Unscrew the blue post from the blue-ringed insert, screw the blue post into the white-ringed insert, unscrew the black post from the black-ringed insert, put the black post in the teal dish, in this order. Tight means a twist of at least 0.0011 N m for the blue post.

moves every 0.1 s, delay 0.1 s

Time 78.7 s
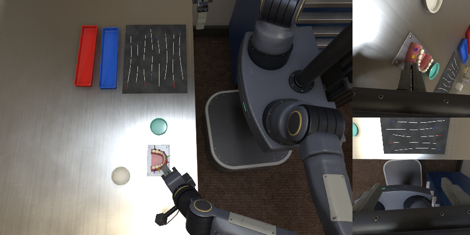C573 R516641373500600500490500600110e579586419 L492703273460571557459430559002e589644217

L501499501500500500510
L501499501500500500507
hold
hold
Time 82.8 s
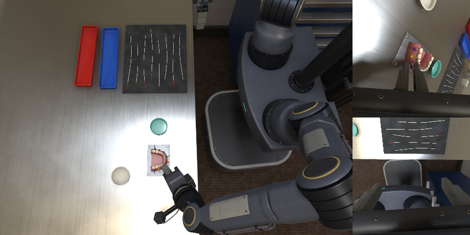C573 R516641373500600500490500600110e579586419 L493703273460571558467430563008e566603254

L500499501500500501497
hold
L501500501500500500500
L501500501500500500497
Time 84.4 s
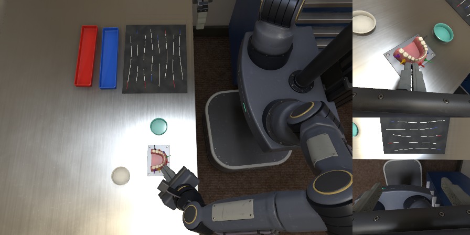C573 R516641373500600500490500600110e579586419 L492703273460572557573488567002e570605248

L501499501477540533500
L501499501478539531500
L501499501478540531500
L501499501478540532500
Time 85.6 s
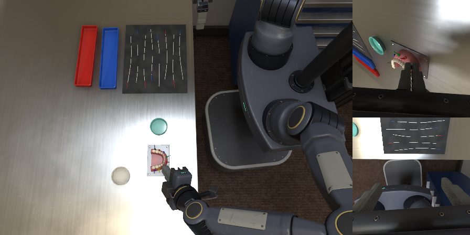C573 R516641373500600500490500600110e579586419 L492703273460571558476553418002e580617233

L501499501477540532500
L501499501477540532500
L501499501478539532500
L501499500478540533500
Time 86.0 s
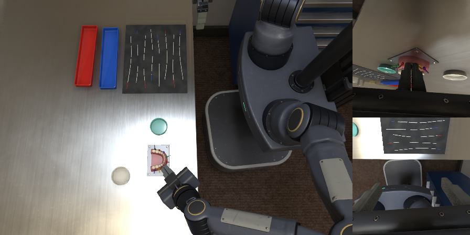C573 R516641373500600500490500600110e579586419 L492703273460572557419502441002e583623227

L501499500478540532500
L501499500478540532500
L501499501478539532500
L501499501478539532500
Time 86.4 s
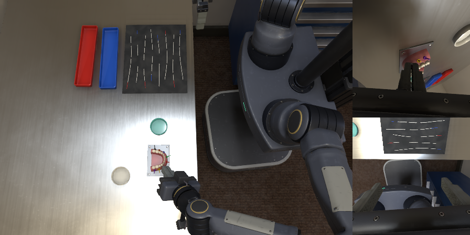C573 R516641373500600500490500600110e579586419 L492703273460571558414450503002e587633222

L501499501479538531500
L501499500485528523500
L501499500493512510500
hold
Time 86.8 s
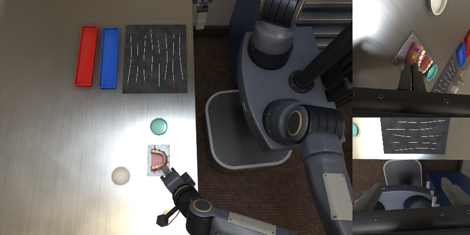C573 R516641373500600500490500600110e579586419 L492703273460571558456430556002e589643218

hold
L501499500500500500510
L501499500500500500507
hold
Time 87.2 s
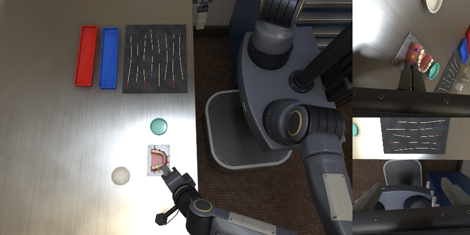C573 R516641373500600500490500600110e579586419 L492703273460571557459430559002e589643217

hold
hold
hold
L501499502503495496500
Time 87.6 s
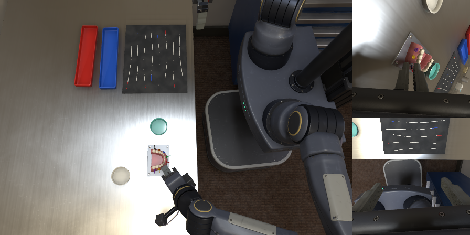C573 R516641373500600500490500600110e579586419 L492703273460571557459430558008e589643217

L501499502511481484500
L501499501518467474500
L501499501521462469500
L501499501522461468500
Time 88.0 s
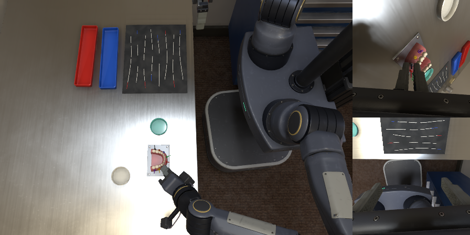C573 R516641373500600500490500600110e579586419 L492703273460571557432435534008e588638219

L500499501522461469500
L501499500522460469500
L501499500522460468500
L501499501522461468500
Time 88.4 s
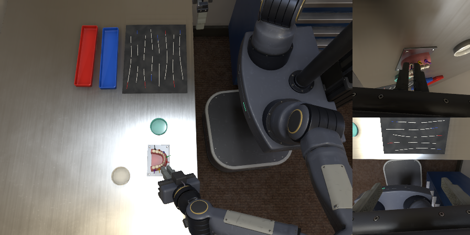C573 R516641373500600500490500600110e579586419 L492703273460571558409474468008e585628224

L501499501522461468500
L501499501522461468500
L501499501522461469500
L500499500522460468500
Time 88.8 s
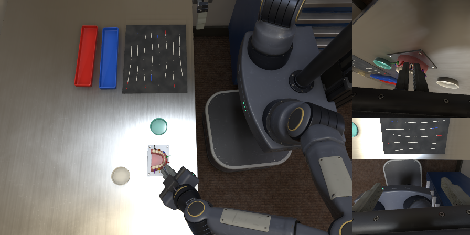C573 R516641373500600500490500600110e579586419 L493703273460571558444531423008e582620230

L501499500523460468500
L501499501523460468500
L501499501522461469500
L501499501522461468500
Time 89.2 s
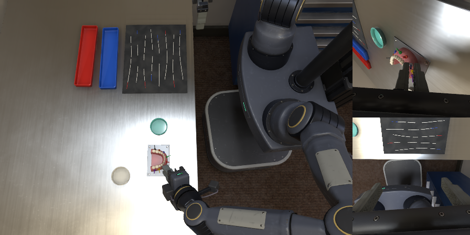C573 R516641373500600500490500600110e579586419 L492703273460571558515567428008e578614236

L501499501522461468500
L501499501522461468500
L501499500523460468500
L500499500522460468500
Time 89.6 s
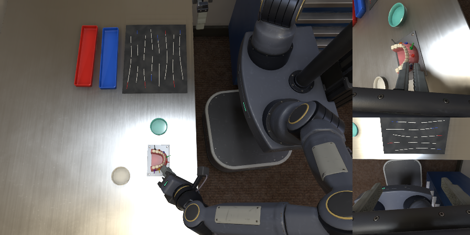C573 R516641373500600500490500600110e579586419 L492703273460571558577561479008e574609242

L501499501522460468500e494495509
L501499501522461469500
L501500500523460468500
L500499501523460468500
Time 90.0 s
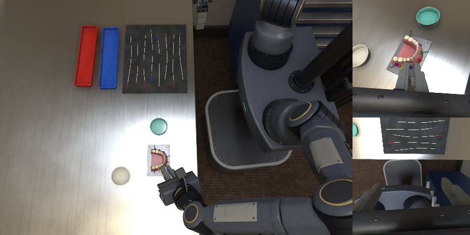C573 R516641373500600500490500600110e579586419 L493703273460571557589516543008e572606246

L501499501522460468500
L501499501522460468500
L501499501522461468500
L501500500523461468500
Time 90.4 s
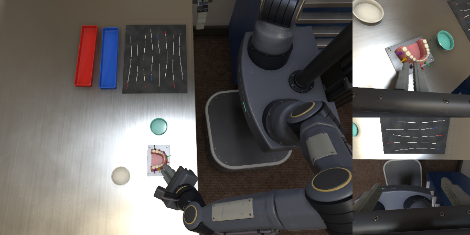C573 R516641373500600500490500600110e579586419 L492703273459571557544460581008e569604250

L501500500523460468500
L501499501519465472500
L501499501511480483500
hold
